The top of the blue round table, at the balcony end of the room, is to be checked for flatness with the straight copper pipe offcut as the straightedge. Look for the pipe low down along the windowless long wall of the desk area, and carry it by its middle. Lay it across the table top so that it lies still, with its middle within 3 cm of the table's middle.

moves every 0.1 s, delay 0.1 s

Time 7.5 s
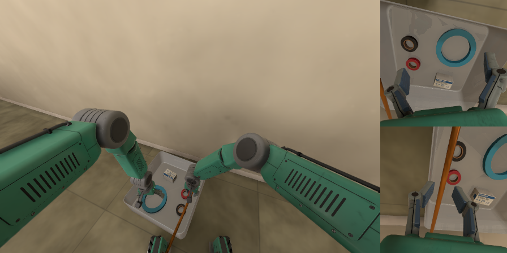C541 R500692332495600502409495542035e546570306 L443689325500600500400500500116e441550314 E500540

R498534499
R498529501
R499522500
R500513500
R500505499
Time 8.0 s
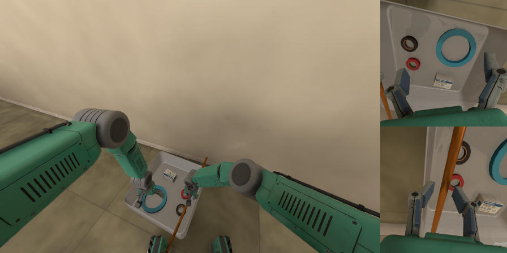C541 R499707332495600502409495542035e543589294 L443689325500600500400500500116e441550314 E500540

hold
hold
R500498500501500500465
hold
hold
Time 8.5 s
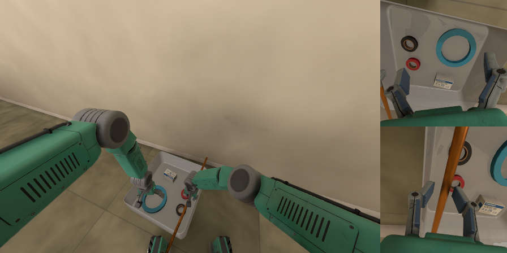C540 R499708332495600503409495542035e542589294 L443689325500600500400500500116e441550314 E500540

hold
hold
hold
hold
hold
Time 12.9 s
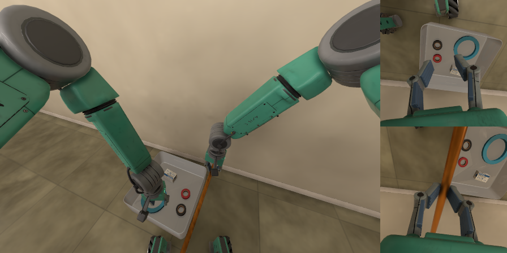C540 R527626328499600501409499542014e573502310 L467637300500600500400500500040e438504310 E500540

R515494492 L508482490
R506496496500500499500 L505488493
L503492496
hold
hold
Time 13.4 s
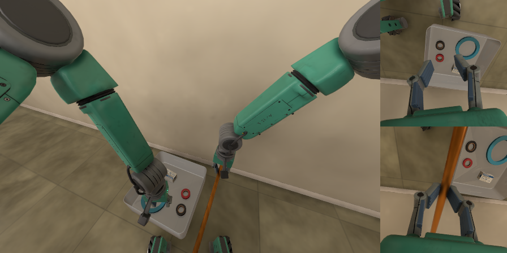C540 R531624326500600500409500542014e575499309 L470631297500600500400500500040e440499308 E500540

hold
hold
hold
L499498499
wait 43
R500496500 L500497499
R500493500e502497501 L500494499e500496501
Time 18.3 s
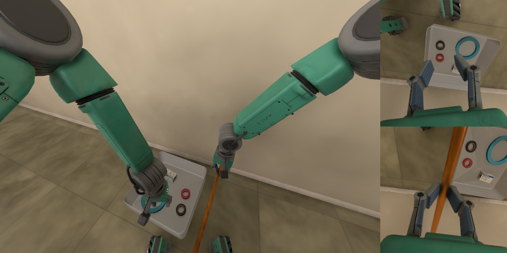C541 R531624326500600500409500542014e575499308 L470631297500600500400500500040e440498307 E500540

R500488499e501492501 L500490498e500492501
R500484499e500488501 L500486499e500488501
R500481499e500485501 L499482499e500484501
R500477500e501482501 L499478499e500480501
R499474499e502479501 L499475499e500477500
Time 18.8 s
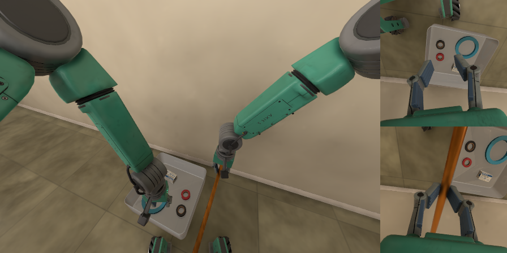C541 R531624327500600500409500542014e575499308 L470631297500600500400500500040e439499308 E500540

R499471499e503477500 L500472499e501474498
R500470499e503476499 L500471499e501473498
R500473499e502478500 L500475499e501477499
R500477499e501481501 L500478499e501480500
R500478500e501481501 L500478499e501480500
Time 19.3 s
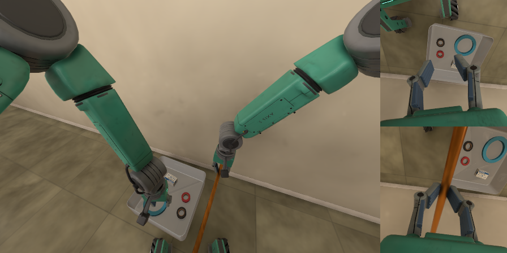C540 R531623326500600500409500542014e576499308 L470630297500600500400500500040e439497307 E500540

R500476500e501480501 L499477499e500479500
R500475499e502479500 L499476499e500478500
R500476499e501481501 L499478499e500480501
R500476499e501480501 L500478499e500480501
R500477500e500481501 L500478499e501480501
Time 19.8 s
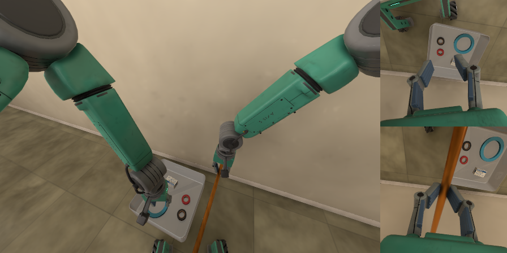C540 R531623326500600500409500542014e576497308 L470630297500600500400500500040e439496307 E500540

R499476499e501480501 L500477499e501479500
R499477499e501481501 L500478499e500480500
R500477499e501481501 L499478499e500480500
R500476499e502481501 L499477499e500479500
R500476499e501481501 L499478499e501480501
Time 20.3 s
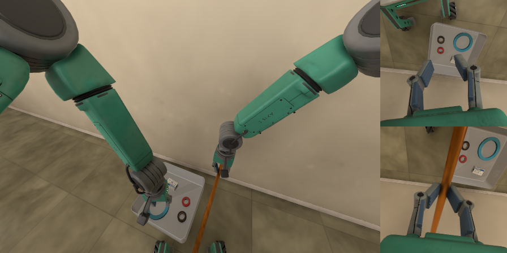C541 R531623326500600500409500542014e576497308 L470630297500600500400500500040e439496307 E500540

R499476499e501480501 L500478499e501480501
R500476499e501480501 L500477499e501479500
R500475499e501480501 L500476499e500478500
R500476499e501480501 L499477498e500479500
R499477499e501481501 L499478498e500480501
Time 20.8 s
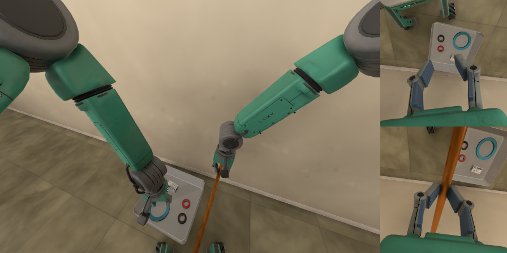C540 R531623326500600500409500542014e576497308 L470630297500600500400500500040e439496307 E500540

R499476499e501481501 L499477499e500479500
R500477499e501481501 L500478499e500480501
R500476499e501480501 L500478498e501479500
R500477499e501481501 L500478498e501480501
R499475499e501480501 L499477499e500479500
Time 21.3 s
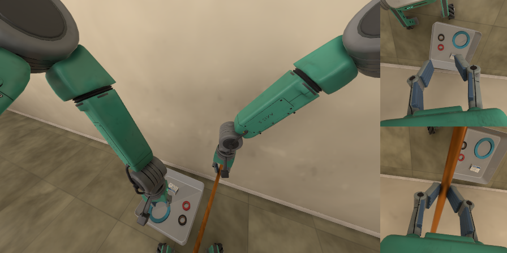C541 R531623326500600500409500542014e575497308 L470630297500600500400500500040e439496307 E500540

R499476499e501481501 L499477499e500479500
R499478499e501482501 L499479499e500481501
R500482499e499485503 L499483499e501486503
R500487499e499489503 L500488499e501490503
R500491499e499494502 L500492498e501494501
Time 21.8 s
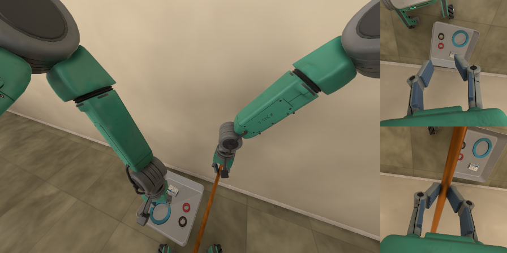C540 R531624326500600500409500542014e575499308 L470631297500600500400500500040e439498307 E500540

L499496498
hold
hold
hold
hold
B499500502
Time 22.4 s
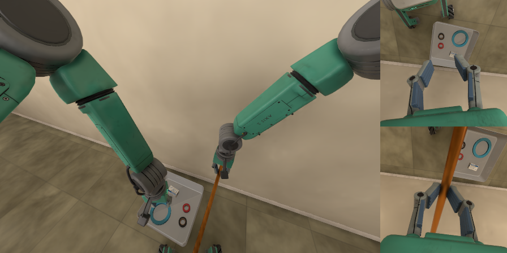C541 R531625326500600500409500542014e575500308 L470631297500600500400500500040e439499307 E500540

B497500508
B494499517
B491498525
B488498533
B485498541
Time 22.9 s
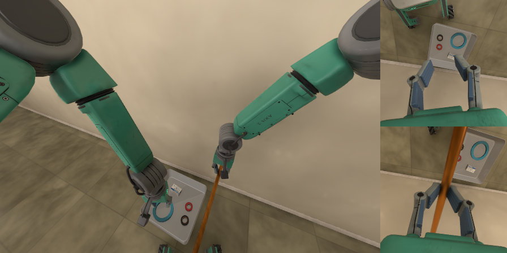C541 R531625326500600500409500542014e576500308 L470631297500600500400500500040e440499309 E500540

B482497549
B480496556
B478495562
B476495568
B474495573
